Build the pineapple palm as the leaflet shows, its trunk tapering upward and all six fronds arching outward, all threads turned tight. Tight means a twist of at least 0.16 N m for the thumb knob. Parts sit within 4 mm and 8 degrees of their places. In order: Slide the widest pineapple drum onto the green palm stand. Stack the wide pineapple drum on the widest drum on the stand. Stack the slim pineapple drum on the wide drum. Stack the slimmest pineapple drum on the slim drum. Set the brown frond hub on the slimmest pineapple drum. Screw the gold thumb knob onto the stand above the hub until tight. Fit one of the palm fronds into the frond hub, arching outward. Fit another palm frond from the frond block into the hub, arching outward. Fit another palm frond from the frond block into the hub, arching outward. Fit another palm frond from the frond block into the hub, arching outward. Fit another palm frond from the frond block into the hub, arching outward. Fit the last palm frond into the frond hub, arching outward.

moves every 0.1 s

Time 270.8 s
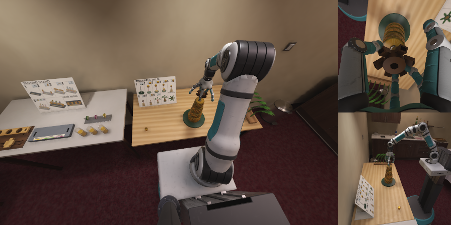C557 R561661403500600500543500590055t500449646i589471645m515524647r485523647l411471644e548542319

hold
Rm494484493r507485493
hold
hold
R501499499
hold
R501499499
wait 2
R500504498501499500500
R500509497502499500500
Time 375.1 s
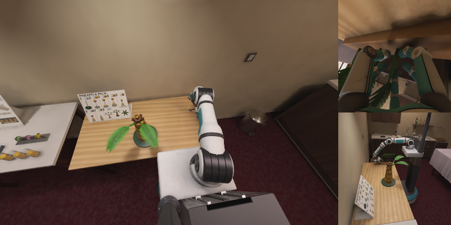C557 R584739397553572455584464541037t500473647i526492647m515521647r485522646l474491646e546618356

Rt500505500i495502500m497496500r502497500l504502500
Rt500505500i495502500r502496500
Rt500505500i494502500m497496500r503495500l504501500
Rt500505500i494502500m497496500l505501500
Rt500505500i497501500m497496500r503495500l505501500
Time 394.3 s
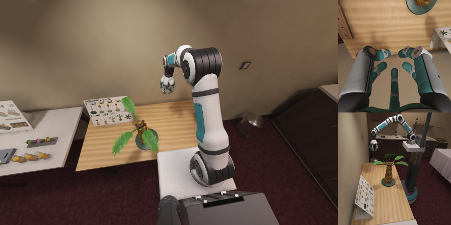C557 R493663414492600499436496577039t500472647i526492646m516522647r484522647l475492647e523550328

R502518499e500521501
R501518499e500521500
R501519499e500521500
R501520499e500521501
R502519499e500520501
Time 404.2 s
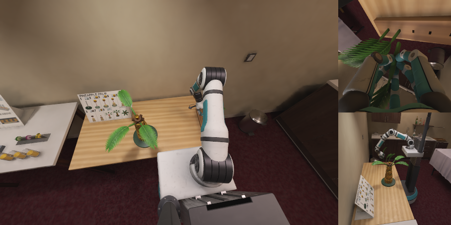C557 R576707385544577454578492562008t500487646i516494644m506508646r493512646l487496646e544580350

R465461507493483520500
R462464508495483520500
R460466509497482520500
R458468509499481520500
R456469509500481520500
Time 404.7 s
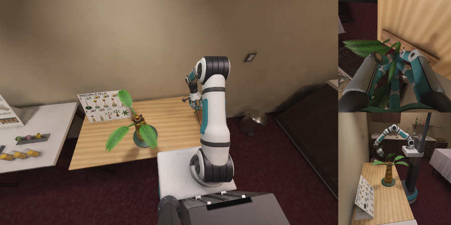C557 R554688390528587460549523584008t500487646i516495644m506508646r493512646l487496646e538563341

R454471508501481519500i483505491l524507483
R454472507502480518500
R453473506503480518500
R452474504504480518500
R452475503504480518500r508479486
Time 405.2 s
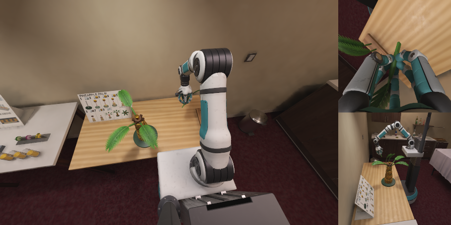C557 R527673394510595472504528596008t500487646i516495644m506508646r493512646l487496646e532552331

R452475502505479517500
R451476501506479517500
R451478498507479517500
R451479496507479516500
R451480495507479516500
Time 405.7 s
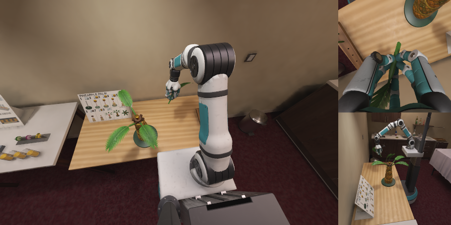C556 R499661395489598483459511590008t500487646i516495644m506508646r493512646l487496646e527545322

R451481493508479516500
R451484490509479515500i484504491
R451486488509479515500
R452491485509479515500
R454496482509479514500
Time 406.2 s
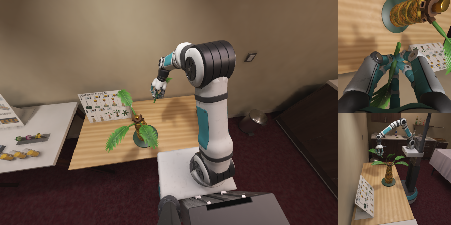C556 R471653389468594489427482566008t500487646i516494644m506508646r493511646l487496646e522541315

R458503479508479513500
R463509478507481511500
R473515480502486508500
R483518484497491504500i485504492r507479486l524507482
R491517489494494501500
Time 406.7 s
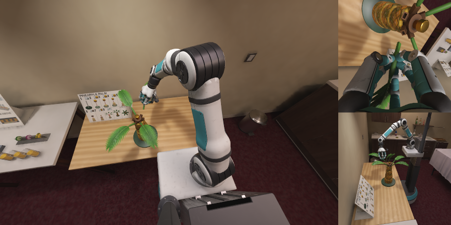C556 R452659379456589484415465540008t500487646i516494644m506508646r493511646l487496646e517543315

R494513492495496500500
R498507494497498500500
R500501497499500500500
Rt499516489i485504493
hold
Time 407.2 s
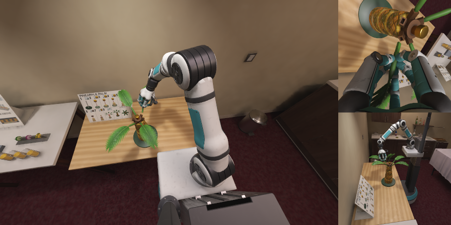C556 R450663376457588478413468538008t500487646i516494644m506508646r493511646l487496646e514545318

hold
hold
R503499499
hold
hold
hold
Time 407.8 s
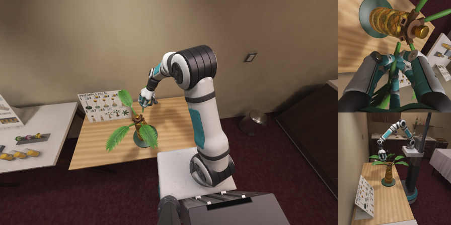C556 R450663376457588478413468538008t500487646i516494645m506508646r493511646l487496646e515545318

R501500496498502498500
R500501492495504497500i486504493l525508481
R499502492496504498500
R499502494
R499502497
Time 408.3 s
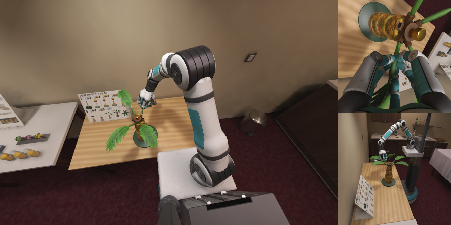C556 R450664374459588475414472544008t500487646i516494645m506508646r493511646l487496646e514546318

R499502499
R499503500
R499502500t499517490i487503494
R500501499
R500501499501500500500
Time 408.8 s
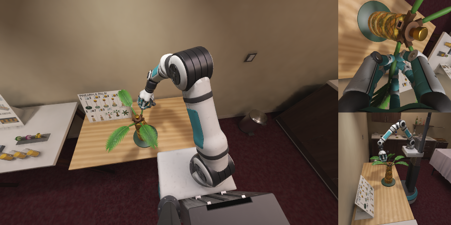C556 R449666374459588475414472544008t500487646i516494645m506508646r493511646l487496646e513547319

R501500497505502501500
R502498494509505502500
R504497491512507502500
R504496490513507502500
R504496491512507501500
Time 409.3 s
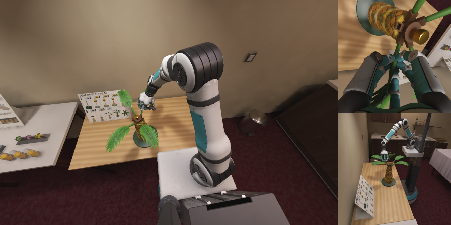C556 R449665372455589494419462546008t500487646i516494645m506508646r493511646l487496646e516540310

R504497492510506501500t499517489i488503494r506478486
R503498495506503501500
hold
hold
R499502496
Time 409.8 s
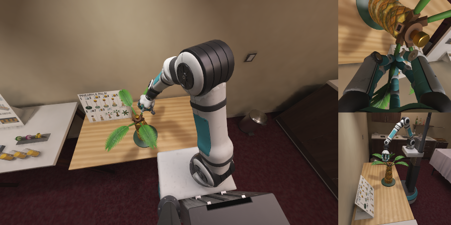C556 R450665370454589505422457546008t500487646i516494644m506508646r493511646l487496646e517537306

R498505493500499500500
R498506493500498500500
R498505494t499517488i489503495l526508480
Rt499517488
R501500498t499517489
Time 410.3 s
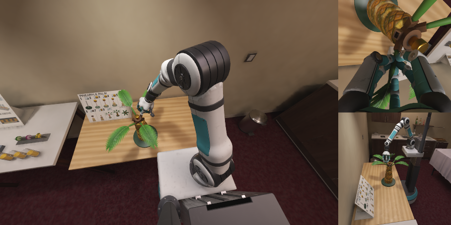C556 R448668367454589504422457545008t500487646i516494644m506508646r493511646l487496646e516538306

Rt499517489
Rt499517489
Rt499514492i491502497m488485487r508484490l521507485
R501500499t500505497i497501499m495494496r502493497l509503495
Rt500499500i501500500m501500500r499500500l499500500
R501500499
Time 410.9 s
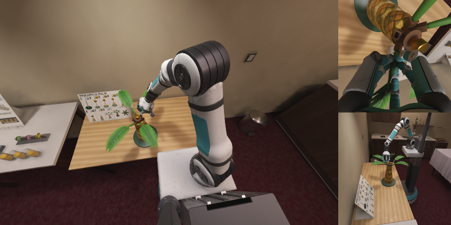C556 R448668367454589504422457545011t500486646i516495644m507509647r492513647l486496647e516538306

Rm500500499r499500499
Rt500499499i502499500m500500499l500500499
Rt500497499i503499500m501502499r498501499l498499499
Rt500493500i507497501m505507499r495505500l492497499
Rt500489501i511496502m509512500r492509500l488496500
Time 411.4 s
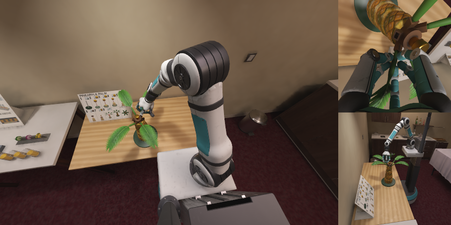C556 R448668367454589504422457545021t500480645i521493645m509513645r489516646l481494646e516538306

Ri510497502m508510501l489496500
Ri506498501r496505501l494498501
Rl499500501
Ri499500500
R501498499i498501500
R502489496i497501500r500499500
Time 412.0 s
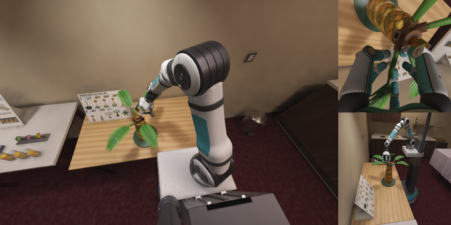C556 R448667367454589504422457545038t500473646i528491646m516522647r484523647l474492647e516538306

R504479492
R505472489
R505469487
R505468487
R505469488
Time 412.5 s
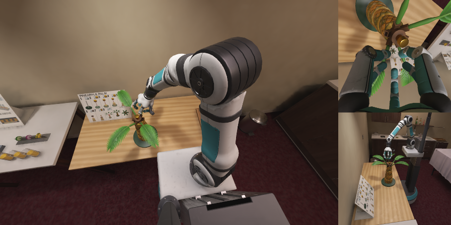C556 R450652361454589504422457545038t500473646i526491646m516522647r484522647l474492647e522531295

R505469488
R506468488
R506467489499500499500
R506467491498501498500
R512469502495507495500
